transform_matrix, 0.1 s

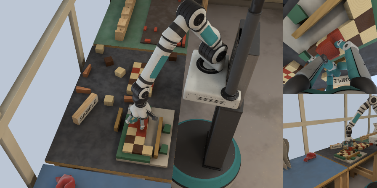R 357 352 110, 0 0 -100, 99 11 0, 39, tips 0 28 100, 32 -9 151, 16 22 109, -16 22 109, -30 -8 150. Base. Camera 96 1303 1467, 17 -63 -76, -97 -25 -1
matrix: -0.113 0.994 0.004 0.357 0.994 0.113 -0.003 0.352 -0.003 0.003 -1.000 0.110; gripper: 0.039; thumb: 0.000 0.028 0.100; index: 0.032 -0.009 0.151; middle: 0.016 0.022 0.109; ring: -0.016 0.022 0.109; little: -0.030 -0.008 0.150
base: 0.000 0.000 0.000

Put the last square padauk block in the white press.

matrix: -0.093 0.996 0.001 0.314 0.996 0.093 0.004 0.384 0.004 0.002 -1.000 0.108; index: 0.024 -0.009 0.149; little: -0.022 -0.008 0.147
